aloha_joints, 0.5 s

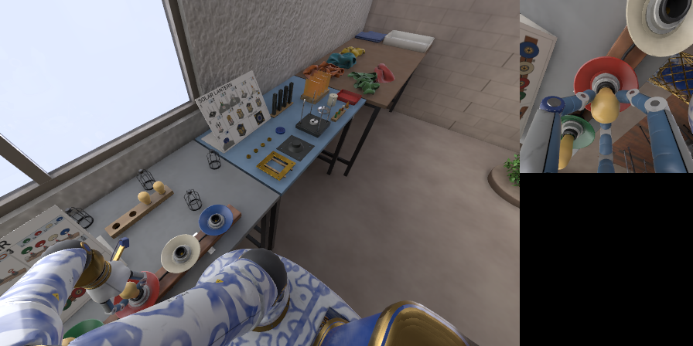R joints -91 40 -68 125 51 50 166, 357 215 948, 1 0 -100, -100 -9 -1, 36, tips 0 -26 147, 21 12 146, -24 13 147. Torso joints 581. Base. Camera -11 90 1602, 40 -51 -76, -78 -62 0
[-1.586, 0.697, -1.181, 2.186, 0.891, 0.866, 2.891, 0.25, 0.000, -0.026, 0.147, 0.021, 0.012, 0.146, -0.024, 0.013, 0.147, 0.581, 0.000, 0.000, 0.000]

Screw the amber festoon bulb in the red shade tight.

[-1.546, 0.642, -1.119, 2.184, 0.827, 0.825, 2.457, 0.31, 0.000, -0.031, 0.147, 0.026, 0.016, 0.146, -0.028, 0.015, 0.147, 0.581, 0.000, 0.000, 0.000]
